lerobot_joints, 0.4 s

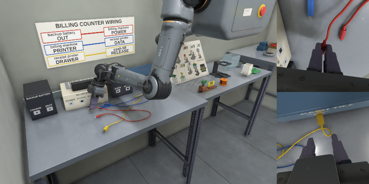R joints 58 4 -92 88 -80 -49 170, 399 49 91, 30 1 -95, 0 -100 -1, 40. L joints -9 18 7 97 50 -85 32, 355 524 55, 3 38 -93, -100 7 0, 11. Torso joints 587. Base. Camera -463 738 560, 75 -47 -46, -53 -85 -1
{"right_j1.pos": 58.2, "right_j2.pos": 4.3, "right_j3.pos": -92.3, "right_j4.pos": 87.9, "right_j5.pos": -79.9, "right_j6.pos": -48.8, "right_j7.pos": 170.0, "right_grip.pos": 42, "left_j1.pos": -8.6, "left_j2.pos": 17.7, "left_j3.pos": 7.2, "left_j4.pos": 97.0, "left_j5.pos": 49.9, "left_j6.pos": -85.4, "left_j7.pos": 31.8, "left_grip.pos": 11, "t1.pos": 587.1, "forward.pos": 0.0, "left.pos": 0.0, "turn_left.pos": 0.0}

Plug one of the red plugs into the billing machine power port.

{"right_j1.pos": 58.2, "right_j2.pos": 4.3, "right_j3.pos": -92.3, "right_j4.pos": 87.9, "right_j5.pos": -79.8, "right_j6.pos": -48.8, "right_j7.pos": 170.0, "right_grip.pos": 42, "left_j1.pos": -9.3, "left_j2.pos": 9.0, "left_j3.pos": 18.5, "left_j4.pos": 101.0, "left_j5.pos": 35.3, "left_j6.pos": -79.4, "left_j7.pos": 17.1, "left_grip.pos": 0, "t1.pos": 587.1, "forward.pos": -0.1, "left.pos": 0.0, "turn_left.pos": 0.0}
